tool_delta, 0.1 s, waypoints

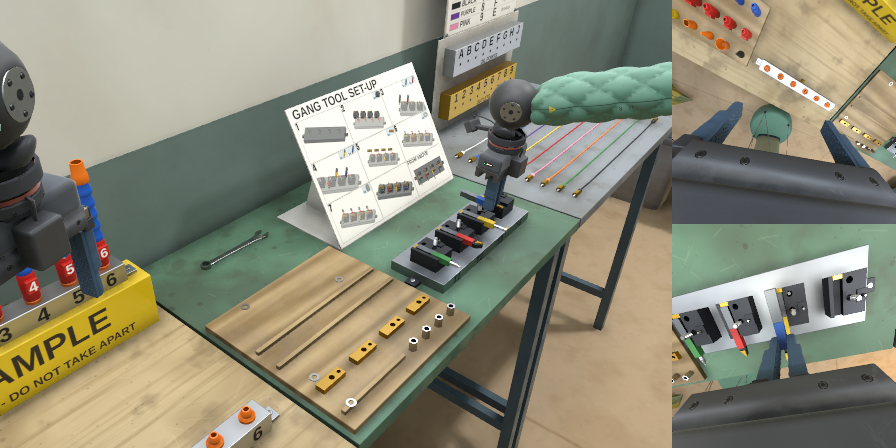R 312 597 1032, -4 100 4, 65 0 76, 11. L -257 352 396, 0 100 0, 39 0 92, 110. Camera 1559, 0 53 85, 100 0 0

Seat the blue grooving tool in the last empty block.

R496532500500494500496 L500500500500500500500
